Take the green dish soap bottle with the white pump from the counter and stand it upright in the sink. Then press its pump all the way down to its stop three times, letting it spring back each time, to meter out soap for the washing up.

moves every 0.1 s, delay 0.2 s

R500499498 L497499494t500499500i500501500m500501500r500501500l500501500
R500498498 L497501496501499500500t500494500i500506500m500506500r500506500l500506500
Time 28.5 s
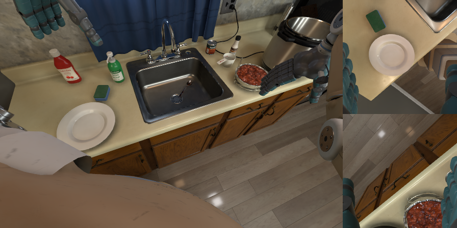C556 R621612354499600500409500540156t500404681i543593684m514593684r486593684l457593684e600574279 L423558366499600501591501459157t500597680i543407683m514407683r486407683l457407683e377494295

L496503500503496500500t500488500i500512500m500512500r500512500l500512500
L494507506505493500500t500488500i500512500m500512500r500512500l500512500e492522506
L492512513507490499500t500490500i500511500m500511500r500511500l500511500e490529509
L491516518509487499500i500504500m500504500r500504500l500504500e493524508
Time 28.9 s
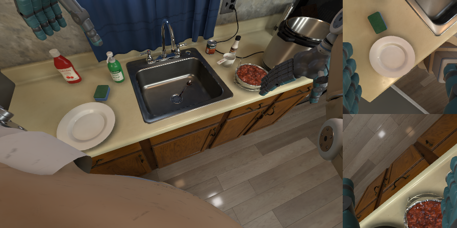C556 R621612355499600500409500540156t500404681i543593684m514593684r486593684l457593684e600574279 L422559368499600503593502462148t500589681i543415684m514415684r486415684l457415684e376496296

L490517521511485500500i500503500m500503500r500503500l500503500e497510503
L489518521511485500500t500497500e498509502
L489518520511485499500t500499500i500501500m500501500r500501500l500501500e494525506
L490521521512485499500t500491502i500504501m500504501r500504501l500504501
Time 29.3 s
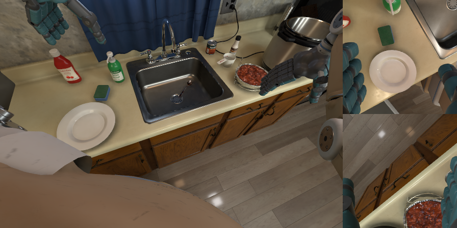C556 R621612354499600500409500540156t500404681i543593684m514593684r486593684l457593684e600574279 L420567379499599516598504482133t500582681i543423684m514423684r486423684l457423684e374505298

L490523522512485500500t500501500i500499500m500499500r500499500l500499500
L491526522512485500500t500493501i500503500m500503500r500503500l500503500
R500499498 L495529522512485499500t500502498i500499499m500499499r500499499l500499499
L501533519511486499500t500498500i500501500m500501500r500501500l500501500
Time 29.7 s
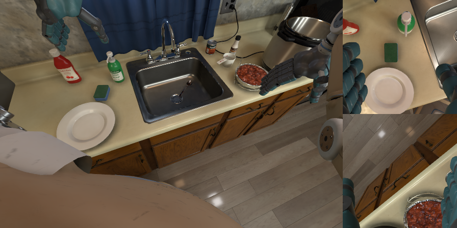C556 R621612354499600500409500540156t500404681i543593684m514593684r486593684l457593684e600574279 L416577391495595531600504505128t500578682i543424684m514424684r486424684l457424684e371517302

L507537517510488500500t500491501i500504501m500504501r500504501l500504501
L512537512508491500500t500502499i500499500m500499500r500499500l500499500
L516531506505494500500
L515523501503497500500
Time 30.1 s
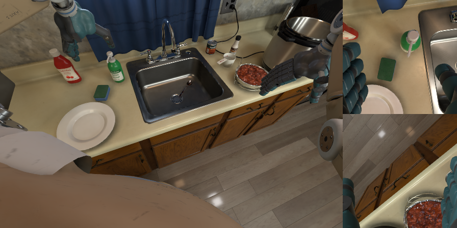C556 R621612354499600500409500540156t500404681i543593684m514593684r486593684l457593684e600574279 L416592400489590542597501524122t500574682i543426684m514426684r486426684l457426684e373543307

L512515499t500504499
L507507498
hold
hold
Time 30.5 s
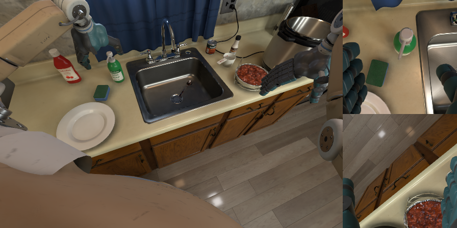C556 R621612354499600500409500540156t500404681i543593684m514593684r486593684l457593684e600574279 L422602402487588545596500528128t500578681i543424684m514424684r486424684l457424684e379563309

L500498498
hold
L500499499
L498503504
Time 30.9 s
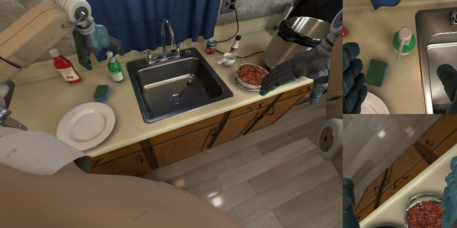C556 R621612354499600500409500540156t500404681i543593684m514593684r486593684l457593684e600574279 L422603402487588545596500528129t500579681i543424684m514424684r486424684l457424684e380564310

L496509509
L494516515
L492521518
L493524518
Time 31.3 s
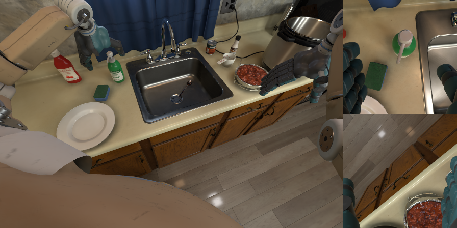C556 R621612354499600500409500540156t500404681i543593684m514593684r486593684l457593684e600574279 L421606405487588545596500528129t500579681i543424684m514424684r486424684l457424684e381567310

L494525517501499500500
L495526515
L496526513
L497524512
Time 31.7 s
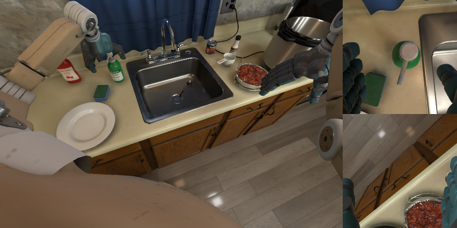C556 R621612354499600500409500540156t500404681i543593684m514593684r486593684l457593684e600574279 L418618414487589544596500529129t500579681i543424684m514424684r486424684l457424684e388576312

L497521510t500497500i500502500m500502500r500502500l500502500
L497517508t500492500i500508500m500508500r500508500l500508500
L498514506t500489500i500511500m500511500r500511500l500511500
L498510505t500489500i500511500m500511500r500511500l500511500
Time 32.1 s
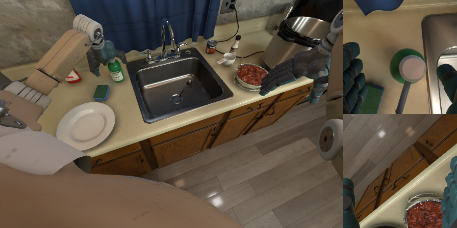C556 R621612354499600500409500540156t500404681i543593684m514593684r486593684l457593684e600574278 L416629419487589544596500529127t500578681i543425684m514425684r486425684l457425684e394582313

L499506503t500489500i500511500m500511500r500511500l500511500
L500502500t500489500i500511500m500511500r500511500l500511500
Lt500489500i500511500m500511500r500511500l500511500
Lt500489500i500511500m500511500r500511500l500511500
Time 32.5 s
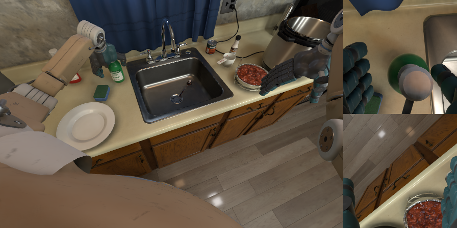C556 R621612354499600500409500540156t500404681i543593684m514593684r486593684l457593684e600574278 L415634422487588545596500529103t500567681i543438684m514438684r486438684l457438684e397585314

Lt500502500i500511500m500511500r500511500l500511500
Lt500504500i500512500m500512500r500512500l500512500
Li500512500m500512500r500512500l500512500
L500497499i500512500m500512500r500512500l500512500
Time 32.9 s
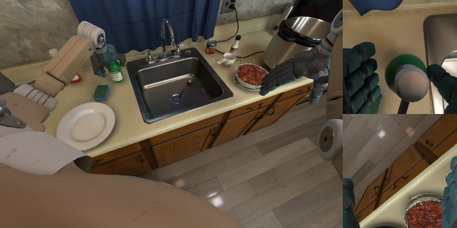C556 R621612354499600500409500540156t500404681i543593684m514593684r486593684l457593684e600574278 L415634422487588545596500529083t500560681i543451684m514451684r486451684l457451684e398585313

Li500513500m500513500r500513500l500513500
Li500513499m500513499r500513499l500513499
Li500513499m500513499r500513499l500513499
Li500513500m500513500r500499500l500513500
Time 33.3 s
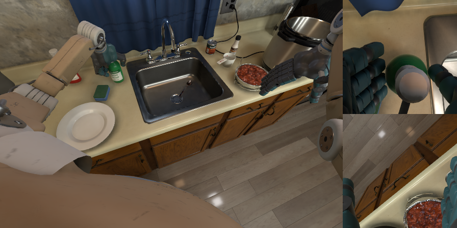C556 R621612354499600500409500540156t500404681i543593684m514593684r486593684l457593684e600574279 L415634422487588545596500529072t500564681i543466684m514466684r486466684l457466684e398585314

Li500512500m500512500r500496500l500512500
Lt500496500i500501499m500501499r500500499l500501499
Lt500488500i500502498m500502498r500501498l500502498
L501497497t500480500i500504498m500504498r500503498l500504498
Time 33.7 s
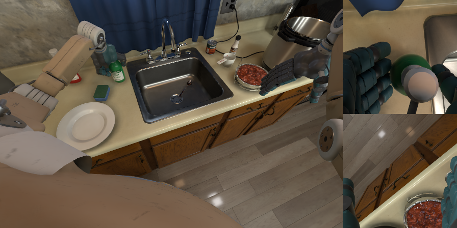C556 R621612354499600500409500540156t500404681i543593684m514593684r486593684l457593684e600574279 L415634422486588545596500529066t500567680i543475684m514475684r486475684l457475684e398585314

L500495496t500480500i500506498m500506498r500505498l500506498
Lt500481500i500507498m500507498r500507498l500507498
L500495498
hold
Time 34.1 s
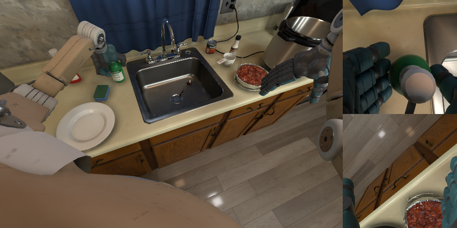C556 R621612354499600500409500540156t500404681i543593684m514593684r486593684l457593684e600574278 L415634421486588545596500529064t500564680i543474683m514474683r486474684l457474683e397585313

hold
L502487498
L504478497
L514472493501501500500
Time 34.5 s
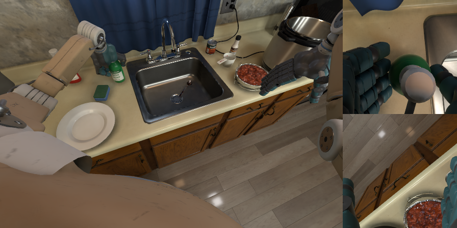C556 R621612354499600500409500540156t500404681i543593684m514593684r486593684l457593684e600574278 L415633421486588545596500529064t500564680i543474683m514474683r486474684l457474683e398585313

L526472488500503500500
L536480485500509500500
L543491485500515500500
L545498484500518499500
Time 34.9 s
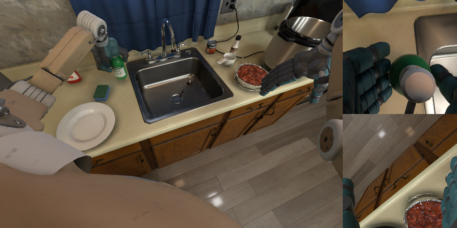C556 R621612354499600500409500540156t500404681i543593684m514593684r486593684l457593684e600574278 L423623419488588546597500525064t500564680i543474683m514474683r486474684l457474683e397583314

L545497485500518499500
L545497485500518499500
L547497485500519499500
L547497484500519499500
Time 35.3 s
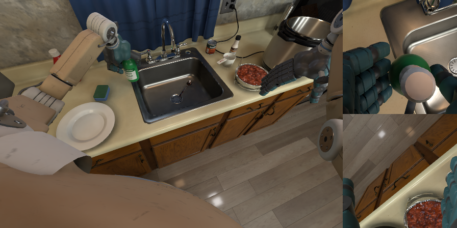C556 R621612354499600500409500540156t500404681i543593684m514593684r486593684l457593684e600574278 L443623413500588547600500500064t500564680i543474683m514474683r486474684l457474683e401588313

L546497484500518500500
L545502485500518500500
L544508486500518499500
L540518487499518499500
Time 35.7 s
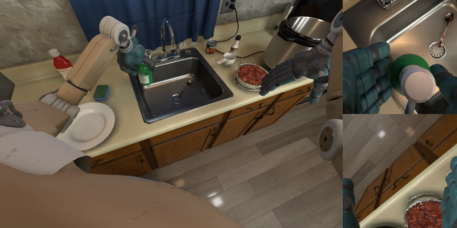C556 R621612354499600500409500540156t500404681i543593684m514593684r486593684l457593684e599574278 L463623407512588546596501472064t500564680i543474683m514474683r486474684l457474683e410595313

L536526489500519499500
L533532490500519499500
L529535490500517499500
L526538491500515499500
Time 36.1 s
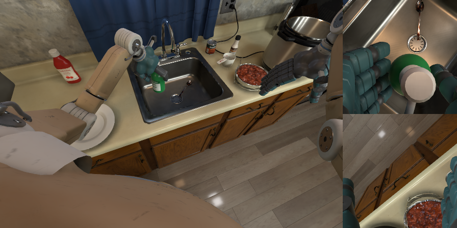C556 R620612354499600500409500540156t500404681i543593684m514593684r486593684l457593684e599574278 L480634402525588540584501446064t500564680i543474683m514474683r486474684l457474683e421603311

L522540493500513499500
L515540495500507499500
L509539495
L504534496
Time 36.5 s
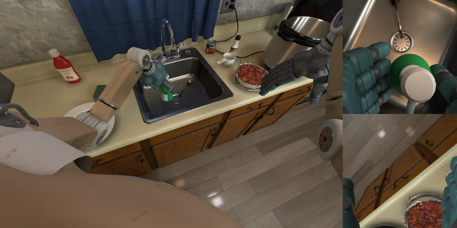C556 R620612354499600500409500540156t500404681i543593684m514593684r486593684l457593684e599574279 L490652400533588533571500429064t500564680i543474683m514474683r486474684l457474683e430609306

L500527498
L498519499
L499513498
L500505498
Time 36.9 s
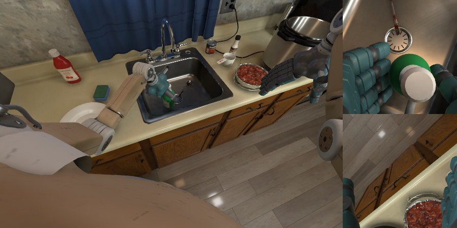C556 R620612354499600500409500540156t500404681i543593684m514593684r486593684l457593684e599574279 L492667399533588533571500429064t500564680i543474683m514474683r486474684l457474683e435613302

hold
hold
hold
hold
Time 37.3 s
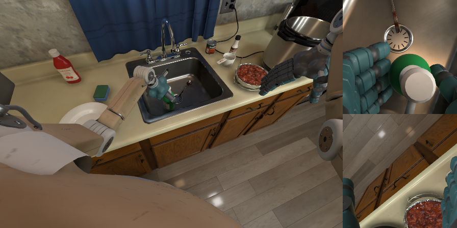C556 R620612354499600500409500540156t500404681i543593684m514593684r486593684l457593684e599574279 L492670399533588534571500429064t500564680i543474683m514474683r486474684l457474683e436613301

hold
L499497499
hold
L499496499
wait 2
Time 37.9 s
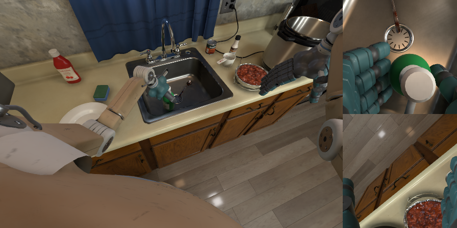C556 R620612354499600500409500540156t500404681i543593684m514593684r486593684l457593684e599574279 L492671399533588534571500429064t500564680i543474683m514474683r486474684l457474683e436613301

hold
L501498498
L501500498
L500502499
L500502499
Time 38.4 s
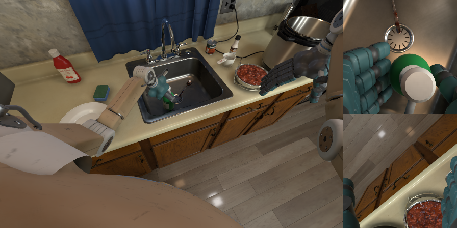C556 R620612354499600500409500540156t500404681i543593684m514593684r486593684l457593684e599574279 L492671399533588534571500429064t500564680i543474683m514474683r486474684l457474683e436613301

L500502498
L500503498
L500503498
L500502498
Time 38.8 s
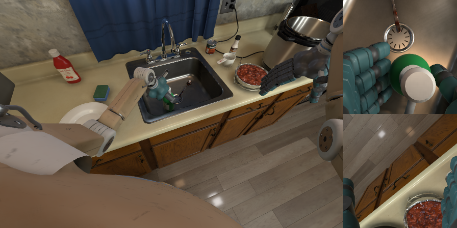C556 R620612354499600500409500540156t500404681i543593684m514593684r486593684l457593684e599574279 L492673399533588533571500429064t500564680i543474683m514474683r486474684l457474683e436613301

L500503498
L499496498
hold
hold
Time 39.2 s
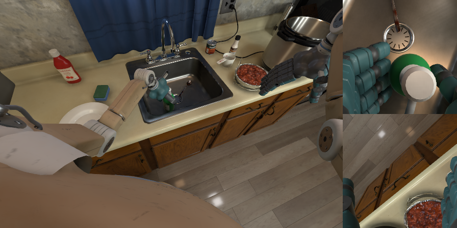C556 R620612354499600500409500540156t500404681i543593684m514593684r486593684l457593684e599574279 L492674400533588534571500429064t500564680i543474683m514474683r486474683l457474683e437613301

hold
hold
hold
L501498498t500491500i500504499m500504499r500504499l500504499
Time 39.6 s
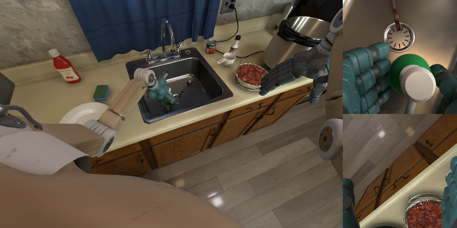C556 R620612354499600500409500540156t500404681i543593684m514593684r486593684l457593684e599574279 L492674399533588533571500429064t500564680i543474683m514474683r486474683l457474683e436613301

Lt500501500i500501500m500501500r500501500l500501500
L501498497i500499500m500499500r500499500l500499500
L501498497t500501500i500498500m500498500r500498500l500498500
L501498497t500501500i500497500m500497500r500497500l500497500
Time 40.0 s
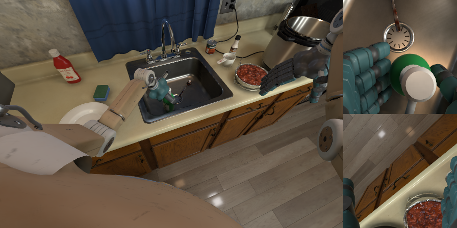C556 R620612354499600500409500540156t500404681i543593684m514593684r486593684l457593684e599574279 L492674399533588534571500429066t500565680i543474684m514474684r486474684l457474684e437613301

L501497497t500502500i500497500m500497500r500497500l500497500
L501495497t500508500i500488500m500488500r500488500l500488500
L501491497t500514500i500480500m500480500r500479500l500480500
L502486496t500517500i500471500m500471500r500471500l500471500
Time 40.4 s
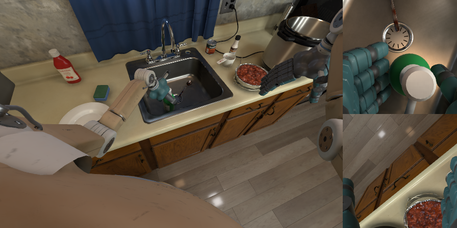C556 R620612354499600500409500540156t500404681i543593684m514593684r486593684l457593684e599574279 L492674399533588534571500429070t500567680i543471684m514471684r486471684l457471684e437614300

L503482495t500519500i500471500m500471500r500471500l500471500
L503477494t500512499i500477499m500477499r500477499l500477499
L503473494t500506500
L503470496498501502500t500499500
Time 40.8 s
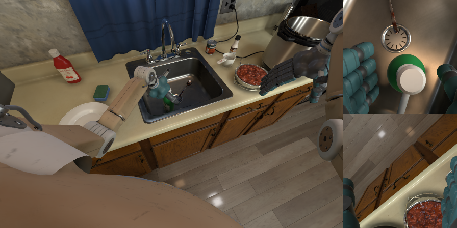C556 R620612354499600500409500540156t500404681i543593684m514593684r486593684l457593684e599574279 L493669397533588534571500430114t500582681i543443684m514443684r486443684l457443684e436614300

L503468497495501505500t500497500
L503466499494501506500t500496500i500499500m500499500r500499500l500499500
L502467500493501506500t500496500
L501469499495501505500t500496500
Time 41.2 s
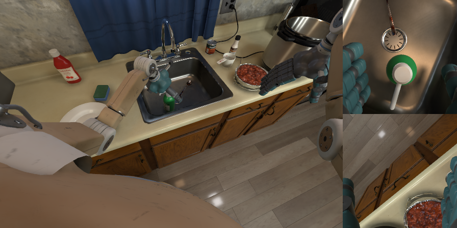C556 R620612354499600500409500540156t500404681i543593684m514593684r486593684l457593684e599574279 L495657396530590531571500429131t500586680i543430683m514430683r486430683l457430683e437612303

L500472499t500495500
L499478498499500501500t500495500
L500483498t500495499
L500491499t500495499
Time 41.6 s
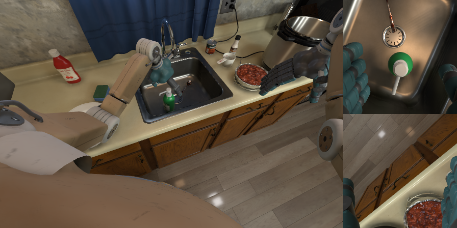C556 R620612354499600500409500540156t500404681i543593684m514593684r486593684l457593684e599574279 L495644396525594525570500429126t500582681i543430683m514430683r486430683l457430683e439607311

Lt500495500
L500498499
hold
Lt500498501
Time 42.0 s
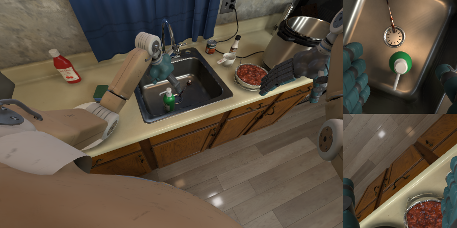C556 R620612354499600500409500540156t500404681i543593684m514593684r486593684l457593684e599574279 L495640396524594524570500429120t500576680i543430683m514430683r486430683l457430683e439606313

Lt500481506i500505504m500505504r500505504l500505504
Lt500449510i500523510m500523510r500523510l500523510
Lt500419502i500544512m500544512r500544512l500544512
Lt500400483i500547508m500547508r500547508l500547508
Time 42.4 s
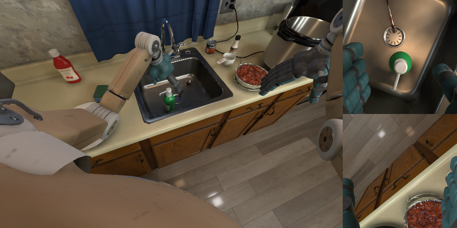C556 R620612354499600500409500540156t500404681i543593684m514593684r486593684l457593684e599574279 L495640396524594524570500429110t500567683i543432685m514432685r486432685l457432685e439606313

Lt500412472i500531503m500531503r500531503l500531503
Lt500439472
Lt500467481i500507500m500505500r500505500l500507500
Lt500478485i500514496m500514497r500514497l500514496
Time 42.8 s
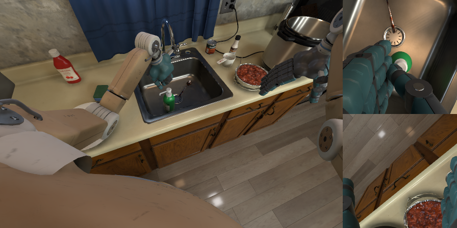C556 R620612354499600500409500540156t500404681i543593684m514593684r486593684l457593684e599574279 L495640396524594524570500429000t500485683i543473697m514473697r486473697l457473697e439606313

Lt500491491i500521484m500520485r500520485l500521484
Lt500506496i500525464m500524465r500524465l500525464
Lt500517497i500518452m500517453r500517453l500518452
Li500517461m500517460r500517460l500517461
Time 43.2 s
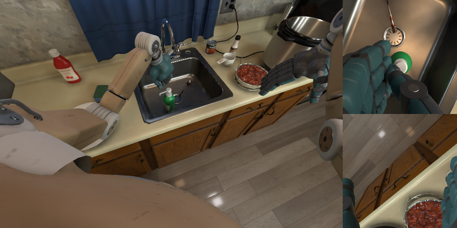C556 R620612354499600500409500540156t500404681i543593684m514593684r486593684l457593684e599574279 L495640396524594524570500429000t500484682i543475692m514475693r486475693l457475692e439606313

Lt500525507i500520467m500519467r500519467l500520467
Lt500523511i500521475m500518476r500518476l500521476
Lt500519512m500514481r500514481
Lt500521515i500520482m500511484r500511484l500520482
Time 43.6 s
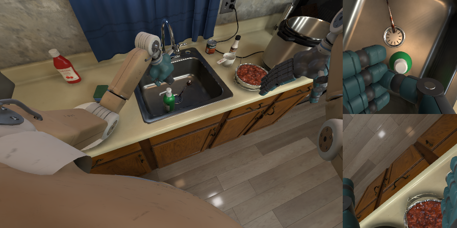C556 R620612354499600500409500540156t500404681i543593684m514593684r486593684l457593684e599574279 L495640396524594524570500429000t500480663i543470666m514470666r486470666l457470666e439606313

L501502499t500523517i500519484m500514484r500514484l500519484
L502505499t500524518i500518485m500513486r500513486l500518485
L502507499i500513489l500513489
L501508499t500507505i500507495m500502496r500502496l500507495
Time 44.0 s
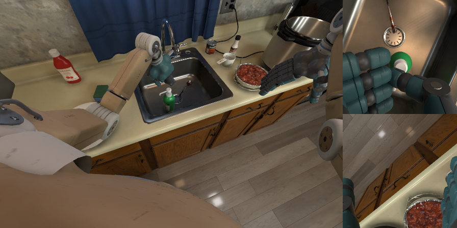C556 R620612354499600500409500540156t500404681i543593684m514593684r486593684l457593684e599574279 L495641396525594524570500429000t500494672i543481652m514481652r486481652l457481652e439606313

L500508498t500502502m500502498r500502498
L500507498t500500502
L500507499t500497500m500501499r500501499
L501507498t500497501
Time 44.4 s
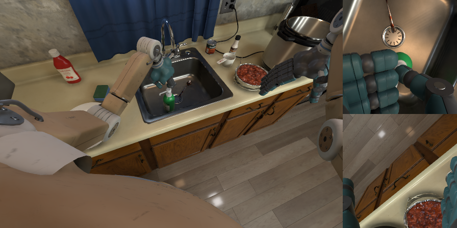C556 R620612354499600500409500540156t500404681i543593684m514593684r486593684l457593684e599574279 L495645396524594524570500429000t500504679i543488646m514488646r486488646l457488646e440607311

L501507497t500498501m500501500r500501500
L502507497t500499500
L502508497t500499500
L502509497t500498500
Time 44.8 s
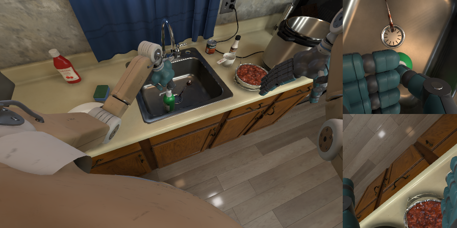C556 R620612354499600500409500540156t500404681i543593684m514593684r486593684l457593684e599574279 L496649396525594524570500429000t500501679i543489645m514489645r486489645l457489645e441608310

L502510497
L501511497t500500502m500501500r500501500
L500510498t500501503
Lt500503504
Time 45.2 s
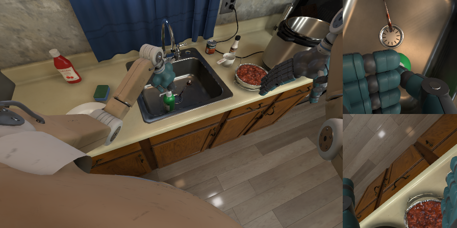C556 R620612355499600500409500540156t500404681i543593684m514593684r486593684l457593684e599574280 L497651396525594525570500429000t500496677i543490645m514490645r486490645l457490645e442609310

Lt500505505
Lt500508506
Lt500509506
hold
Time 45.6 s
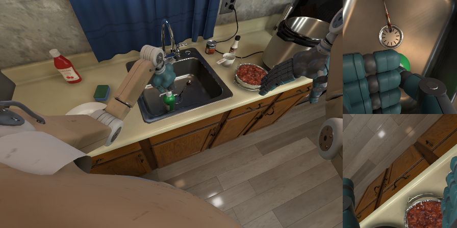C556 R620612355499600500409499540156t500404681i543593684m514593684r486593684l457593684e599574280 L497652396524594525570501429000t500493678i543490645m514490645r486490645l457490645e442609310

Lt500510506
L499511499
L500513498t500510505
Lt500511505
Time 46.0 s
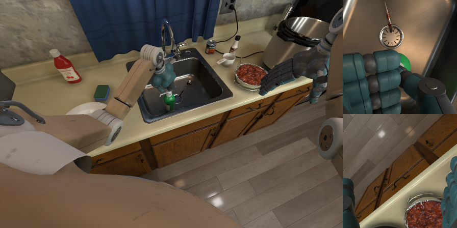C556 R621612355499600500409499540156t500404681i543593684m514593684r486593684l457593684e599574280 L497651396524594525570501429000t500495679i543490645m514490645r486490645l457490645e443609310

hold
Lt500513506
Lt500514506
L498512498t500515507
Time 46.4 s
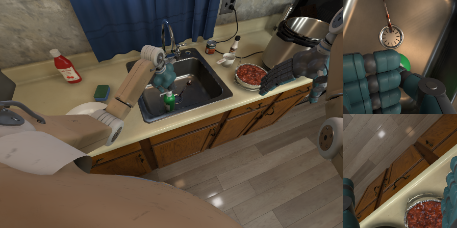C556 R621612355499600500409499540156t500404681i543593684m514593684r486593684l457593684e599574281 L498651397524594526570501429000t500494678i543490645m514490645r486490645l457490645e443609310

L496505499t500516507
L494495501t500517507
L496487502t500517507
L497484501t500515506
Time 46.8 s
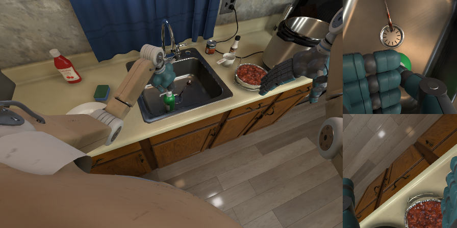C556 R621612355499600500409499540156t500404681i543593684m514593684r486593684l457593684e599574280 L497651396524594525570501429000t500498680i543490645m514490645r486490645l457490645e443609310

L498485499t500511504
L499489498
Lt500493497
L500500498t500489495
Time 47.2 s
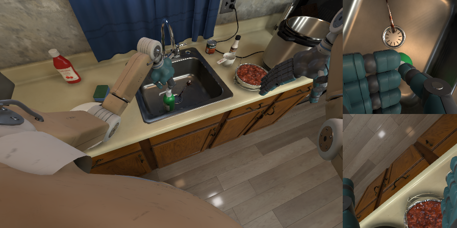C556 R620612354499600500409500540156t500404681i543593684m514593684r486593684l457593684e599574279 L496645396524594524570500429000t500511686i543490645m514490645r486490645l457490645e440607311

L500505498t500489495
L500510498
L502514497
L504517495t500497499
